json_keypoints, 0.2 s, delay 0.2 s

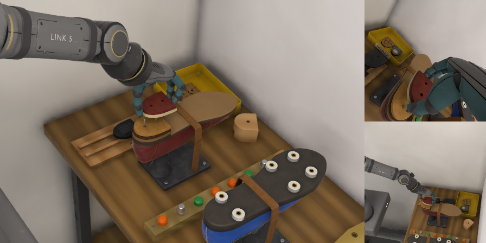R 458 89 192, 4 1 -100, 100 -4 4, 53, tips 13 5 105, 18 71 106, 3 72 105. Base. Camera -43 -575 914, 48 56 -68, 80 -60 6
{"arm": {"points": [453.6, 87.7, 311.5, 421.6, 90.2, 190.2, 494.7, 87.0, 192.9], "thumb": [12.7, 5.5, 104.5], "index": [18.0, 70.9, 105.5], "middle": [2.9, 71.8, 105.1]}, "base": [0.0, 0.0, 0.000]}

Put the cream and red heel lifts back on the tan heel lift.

{"arm": {"points": [441.6, 88.3, 299.5, 416.6, 90.7, 178.6, 475.3, 87.4, 180.6], "thumb": [13.9, 27.6, 102.1], "index": [17.0, 56.8, 103.9], "middle": [3.1, 64.6, 104.1]}, "base": [-0.1, -0.1, 0.000]}
